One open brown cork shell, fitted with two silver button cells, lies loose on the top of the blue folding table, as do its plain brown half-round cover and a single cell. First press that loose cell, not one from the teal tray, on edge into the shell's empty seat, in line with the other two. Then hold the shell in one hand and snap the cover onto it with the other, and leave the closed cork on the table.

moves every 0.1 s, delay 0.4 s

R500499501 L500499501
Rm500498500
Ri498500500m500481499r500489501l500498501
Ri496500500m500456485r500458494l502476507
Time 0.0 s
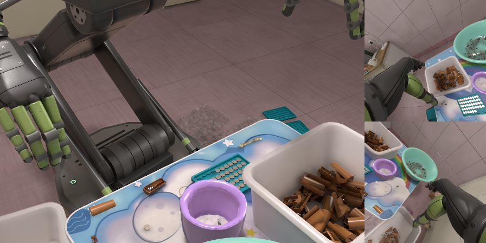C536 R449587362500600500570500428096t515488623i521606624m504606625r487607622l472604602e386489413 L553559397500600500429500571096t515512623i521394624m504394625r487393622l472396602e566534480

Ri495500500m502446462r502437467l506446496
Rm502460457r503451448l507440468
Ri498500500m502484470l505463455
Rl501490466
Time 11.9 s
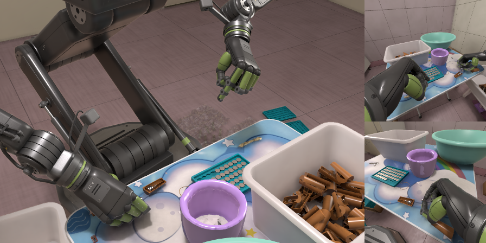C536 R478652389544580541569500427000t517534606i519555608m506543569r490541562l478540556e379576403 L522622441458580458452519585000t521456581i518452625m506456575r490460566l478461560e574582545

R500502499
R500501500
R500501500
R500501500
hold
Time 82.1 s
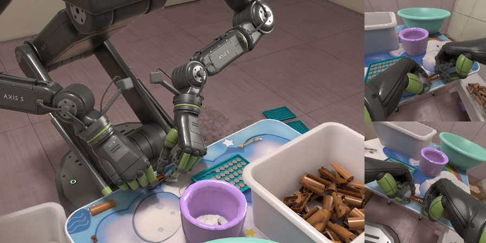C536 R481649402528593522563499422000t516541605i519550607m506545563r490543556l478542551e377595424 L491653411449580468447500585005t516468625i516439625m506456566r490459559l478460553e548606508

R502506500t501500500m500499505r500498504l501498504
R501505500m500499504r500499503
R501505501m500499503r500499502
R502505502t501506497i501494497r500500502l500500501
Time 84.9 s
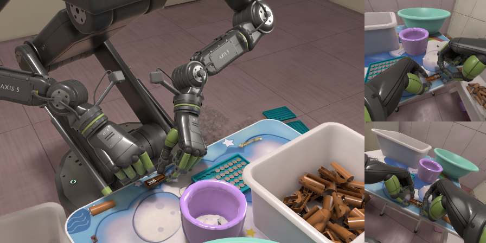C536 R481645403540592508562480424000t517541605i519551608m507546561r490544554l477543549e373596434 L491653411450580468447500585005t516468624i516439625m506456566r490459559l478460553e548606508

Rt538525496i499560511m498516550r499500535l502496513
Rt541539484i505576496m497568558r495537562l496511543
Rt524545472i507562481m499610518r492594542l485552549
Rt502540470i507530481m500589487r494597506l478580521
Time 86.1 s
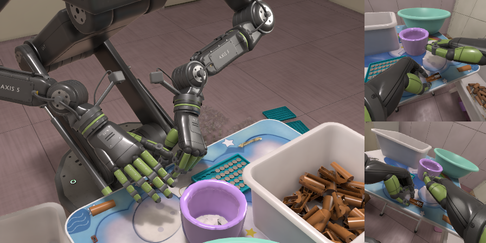C536 R481645403540592508562480424020t558597579i522627612m504637615r483633608l459614593e373596434 L491653411450580468447500585005t516468624i516439625m506456566r490459559l478460553e548606508

Rt491490498i500495499m500498493
Rt497498497i500498499m500499495r500500494l501500493
R502500501t499499497i500498499m500500496
R505503504500502500500t499500498
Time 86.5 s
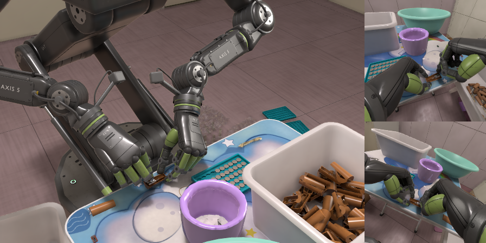C536 R481645403540592508562480424000t528549585i517552626m506544581r490540575l477539571e373596434 L491653411450580468447500585005t516468624i516439625m506456566r490459559l478460553e548606508

R506504505t499501498
R505504504500501500500r500500499
R503503502i500502501
hold
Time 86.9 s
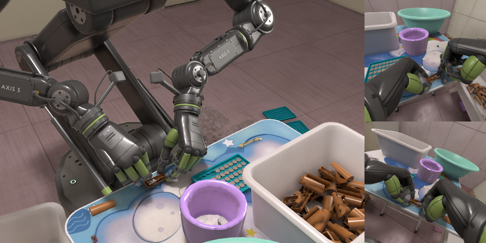C536 R481645403540592508561480424000t522543582i518546624m506544575r490540567l478538560e374596434 L491653411450580468447500585005t516468624i516439625m506456566r490459559l478460553e548606508

hold
Ri499501500
hold
R500501500
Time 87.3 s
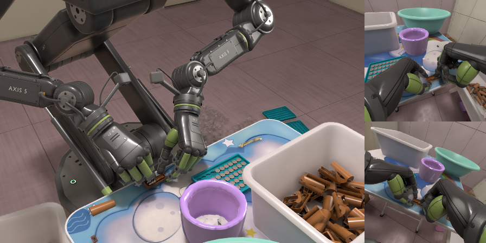C536 R483647405540591507560480423000t521544581i518546624m506544574r490540566l478538559e376599438 L491653411450580468447500585005t516468624i516439625m506456566r490459559l478460553e548606508

R500502500
R501503500
R502503500
R503503501
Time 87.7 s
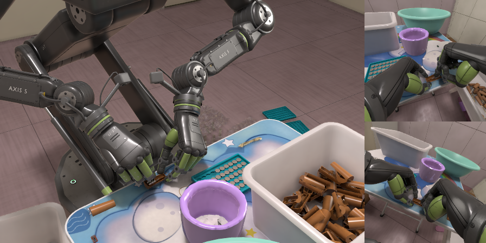C536 R483647405540591507560480423000t521544580i518546624m506544574r490540566l478538559e376599438 L491653411450580468447500585005t516468624i516439625m506456566r490459559l478460553e548606508

R503503502
R502503502
Ri500502501
Ri500503501
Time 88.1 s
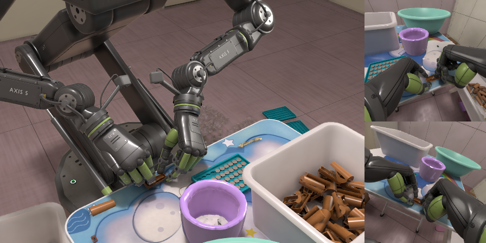C536 R483648405540591507560480423000t521544580i518546624m506544574r490540566l478538559e376600438 L491653411450580468447500585005t516468624i516439625m506456566r490459559l478460553e548606508

hold
hold
R502503501i499503501
R502504502
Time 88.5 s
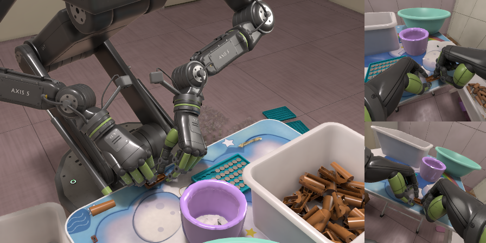C536 R484649405540591507560479423000t521544580i517547624m506544574r490540566l478538559e376600439 L491653411450580468447500584005t516468624i516439625m506456566r490459559l478460553e548606508

R502505502
hold
hold
R500505501
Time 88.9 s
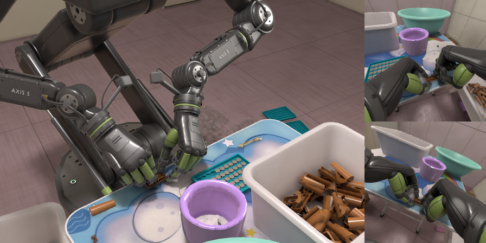C536 R484649405540591507560479423000t521544580i517548625m506544574r490540566l478538559e377600439 L491653411450580468446500584005t516467624i516439625m506456566r490459559l478460553e548606508

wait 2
R500501500
R499498500i500501500
R499496500
R499494499
R496495496i500499500
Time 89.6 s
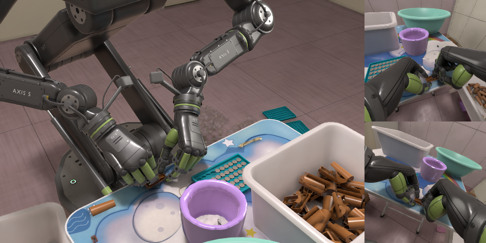C536 R484649405541591507560479423000t521544580i517548625m506544574r490540566l478538559e377601439 L491653411450580468446500584005t516467624i516439625m506456566r490459559l478460553e548606508

R494497495
hold
R500499499
hold
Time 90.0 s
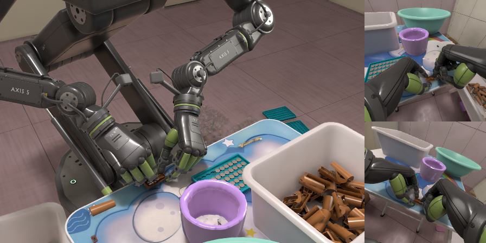C536 R483648405540591507560480423000t521544580i517549625m506544574r490540566l478538559e376600438 L491653411450580468447500585005t516467624i516439625m506456566r490459559l478460553e548606508

hold
R500502501
R500504501
R500505502
R501504502 Lt501494499
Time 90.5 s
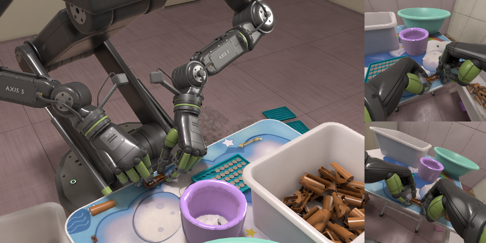C536 R482647404540591507560480423000t521544580i517548625m506544574r490540566l478538559e375598437 L491653411450580468447500585005t516467624i516439625m506456566r490459559l478460553e548606508

R502503502
R503503502
R503504503
hold
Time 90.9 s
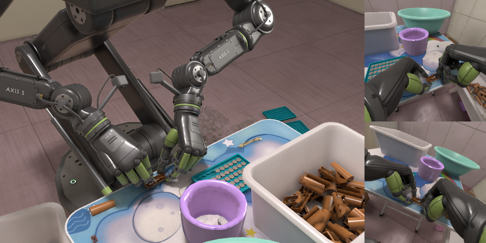C536 R482648404540591507560479423000t521544580i517548625m506544574r490540566l478538559e375598438 L491653411450580468447500585005t516467624i516439625m506456566r490459559l478460553e548606508

R502503502
hold
hold
R501504502i500499500 Lt500493498i501506499
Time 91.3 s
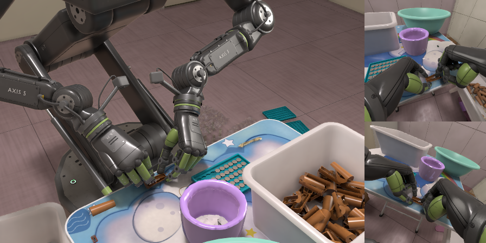C536 R482649404540591506560479423000t521544580i517548625m506544574r490540566l478538559e375599439 L491653411450580468447500585005t516467625i516439625m506456566r490459559l478460553e548606508

L500501499t500492497i501507498m500500499r499499499
R501505503 L499501499i501508498r499499498l500499499
Lm500500498
R501505502 Ll500499499
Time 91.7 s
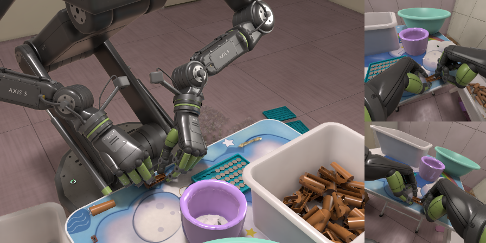C536 R482649404540591506560479423000t521544580i517548625m506544574r490540566l478538559e376599439 L491653411450580468447500585005t516467625i516439625m506456566r490459559l478460553e548606508

R501505502
hold
Ri500498499
R500504502
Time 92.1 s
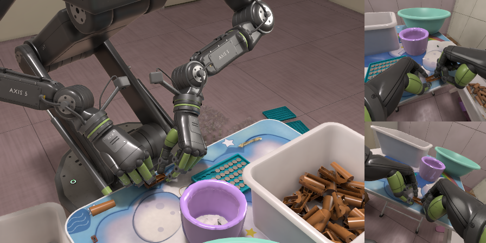C536 R483649404541591506560479423000t521544580i517549625m506544574r490540566l478538559e376600439 L491653411450580468446500584005t516467624i516439626m506456565r490458558l478459552e548606508

R500501502i501497499
R499498502i500500501
R499496500
R498494499i500498499
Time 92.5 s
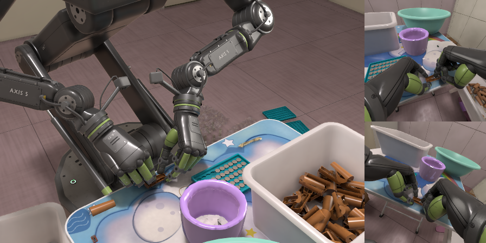C536 R483649404541591506560479423000t521544580i517548625m506544574r490540566l478538559e376600439 L491653411450580468446500584005t516467624i516439626m506456564r490458557l478458552e548606508

R496495497i500499500
R494497495
hold
R499499499
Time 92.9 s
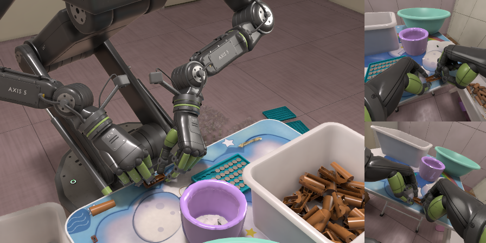C536 R482648405540591507560480423000t521544580i517548625m506544574r490540566l478538559e375599439 L491653411450580468447500585005t516467624i516439626m506456564r490458557l478458552e548606508

hold
hold
R501502500
R501504499
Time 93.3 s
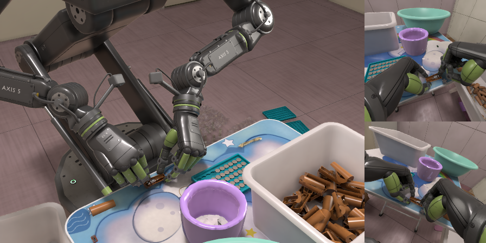C536 R480647403540591507560480423000t521544580i517546624m506544574r490540566l478538559e373597437 L491653411450580468447500585005t516467624i516439626m506456564r490458557l478458552e547606508

R502504500
R503504501
R503504501
R503504501i500502501 L500501500
R503504501
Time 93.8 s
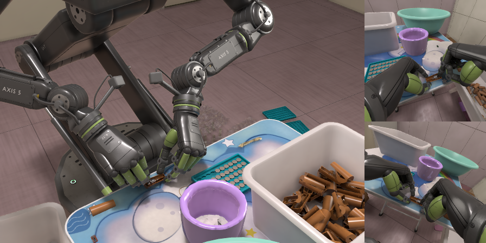C536 R480648403540591507560480423000t521544580i517546624m506544574r490540566l478538559e374597438 L491653411450580468447500585005t516467624i516439626m506456564r490458557l478458552e547606508

R503505502 L500501499
Ri499502501
hold
hold
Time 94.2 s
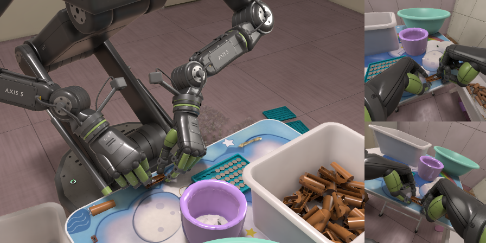C536 R481649403540591507560479423000t521544580i518547624m506544574r490540566l478538559e375598438 L491653411450580468447500584005t516467624i516439626m506456564r490458557l478458552e547606508

Ri499503501
hold
R500501500
R499497500i499503501
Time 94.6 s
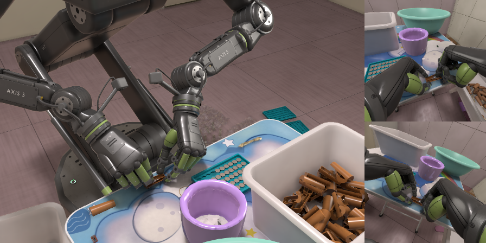C536 R482649403540591507560479423000t521544580i517547624m506544574r490540566l478538559e375599438 L491653411450580468446500584005t516467624i516439626m506456564r490458557l478458552e547606507

R498494499
R498492498 Lt502493498r500499499
R497492497i500499500
R497494497
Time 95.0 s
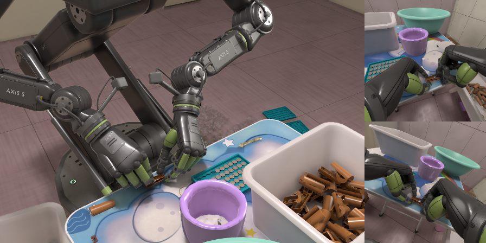C536 R481649403540591507560479423000t521544580i517548624m506544574r490540566l478538559e375599438 L491653411450580468447500584005t516467624i516439626m506456564r490458557l478458552e547606507

R499496498i500498500
R500498499
hold
hold
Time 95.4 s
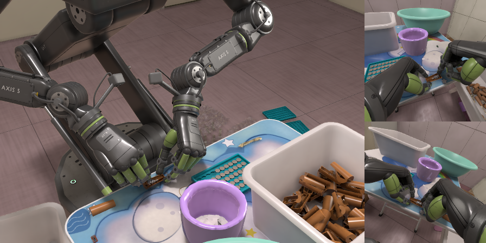C536 R480646403540591507560480423000t521544580i517549625m506544574r490540566l478538559e373597437 L491653411450580468447500585005t517467624i516439626m506456564r490457557l478458552e547606507

R492495494504503501500e494489489
R483491487507505502500 Lt500494499i500506498r500501500
R475493481509505502500 Lt500495499i500505498m500500501r500501501l501501501
R471496477509505502500 Lt500495499m500500502r500501502
